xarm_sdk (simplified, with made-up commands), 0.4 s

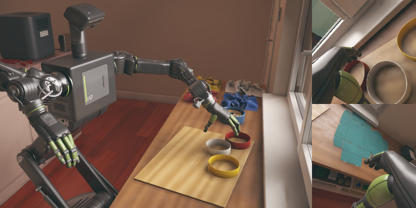R 300 -412 235, 0 0 -100, 100 0 0, 96, tips 15 -12 123, 21 106 124, 4 106 125, -13 107 122, -28 104 102. L 593 227 94, 3 8 -100, -98 -17 -4, 96, tips 15 22 119, 21 -115 119, 4 -115 120, -13 -116 116, -28 -113 96. Base. Camera 949 -957 728, -46 80 -38, 87 50 -1
right.set_servo_cartesian([300.4, -411.7, 235.5, -179.9, -0.1, 90.0])
right.set_gripper_position(850)
right.move_thumb(14.9, -12.0, 123.1)
right.move_index(21.1, 105.6, 124.2)
right.move_middle(3.9, 106.3, 125.3)
right.move_ring(-12.5, 106.7, 121.6)
right.move_little(-28.2, 104.3, 102.2)
left.set_servo_cartesian([592.9, 227.2, 93.9, -177.5, 4.0, -79.8])
left.set_gripper_position(850)
left.move_thumb(14.9, 21.6, 118.6)
left.move_index(20.8, -115.2, 119.3)
left.move_middle(3.7, -115.2, 120.4)
left.move_ring(-12.9, -115.6, 116.4)
left.move_little(-28.4, -112.9, 96.1)
base.move(0.0, 0.0, 0.0)

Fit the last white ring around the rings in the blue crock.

right.set_servo_cartesian([300.4, -411.5, 235.5, -180.0, -0.1, 90.0])
left.set_servo_cartesian([592.5, 209.0, 68.2, -179.3, -0.3, -80.5])
left.move_thumb(14.9, 21.6, 117.6)
left.move_index(20.8, -115.3, 119.2)
left.move_middle(3.8, -115.2, 120.3)
left.move_ring(-12.8, -115.7, 116.4)
left.move_little(-28.3, -112.1, 96.4)
base.move(-0.1, 0.0, 0.0)
